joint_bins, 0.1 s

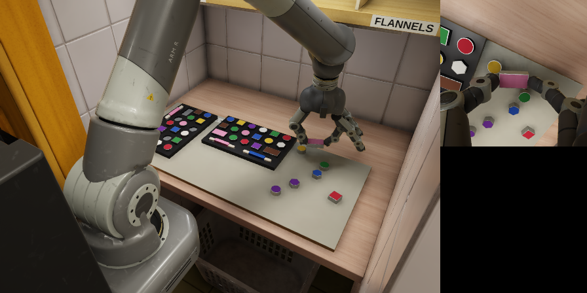R joints -4 33 -27 100 7 56 19, 607 -159 71, 6 0 -100, 39 -92 2, 42, tips 0 -34 176, 30 116 164, 0 32 178, -30 114 165. Torso joints 727. Camera -145 -361 647, 64 45 -63, 55 -83 -4

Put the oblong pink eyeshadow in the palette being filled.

121 124 131 132 125 126 128 46 128 128 128 128 128 128 128 128 128 128 128 128 128
